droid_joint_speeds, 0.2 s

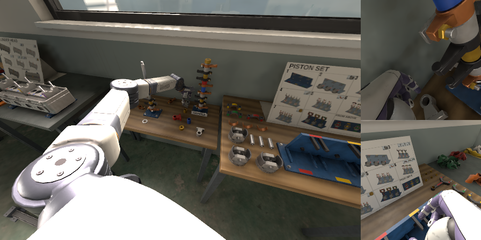R joints 82 67 -59 116 60 -83 94, 578 -302 324, 32 38 -86, 77 -64 0, 22, tips 15 21 125, 15 73 126, 7 44 74, -10 40 66, -21 39 60. L joints 78 45 -93 50 85 -40 9, 733 422 44, -1 0 -100, -100 0 1, 45, tips 15 -6 124, 15 -88 125, 6 -44 74, -10 -40 66, -21 -39 59. Torso joints 591. Base. Head 35 46. Camera 115 46 584, 57 40 -72, 57 -82 0

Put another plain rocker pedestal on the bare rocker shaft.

[0.00, 0.01, 0.00, 0.02, 0.00, 0.00, 0.01, 0.77, 0.000, 0.000, 0.000, 0.000, 0.000, 0.000, 0.000, 0.000, 0.000, 0.000, 0.000, 0.000, 0.000, 0.000, 0.000, -0.11, -0.10, -0.02, -0.17, 0.06, 0.15, -0.09, 0.56, -0.001, -0.019, 0.001, 0.000, 0.014, 0.000, 0.000, 0.000, 0.000, 0.000, 0.000, 0.000, 0.000, 0.000, 0.000, 0.001, 0.000, 0.000, 0.00, 0.00, 0.00]
